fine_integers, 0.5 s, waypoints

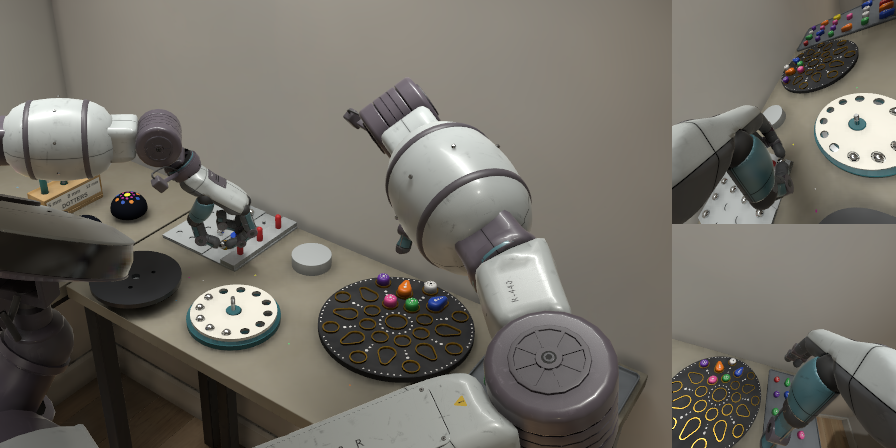R 791 27 279, 0 0 -100, 100 0 0, 119, tips 21 -14 152, 30 130 154, 6 130 155. L 646 456 62, -6 4 -100, -89 46 7, 1, tips 24 -43 133, 27 -73 135, 9 -55 81. Camera 20 -719 962, 51 67 -54, 80 -60 2
79064,2730,27916,-22213,-22199,20,11900,2127,-1355,15192,2995,12956,15361,573,13025,15452,64616,45551,6221,16189,-26591,-1050,106,2404,-4265,13277,2684,-7285,13507,893,-5537,8092

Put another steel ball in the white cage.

79075,2719,27908,-22221,-22200,16,11900,2125,-1353,15192,2996,12954,15362,572,13023,15453,60346,38081,5329,16120,-26546,-985,32,2428,-4543,13172,2734,-6986,13371,894,-5547,8094
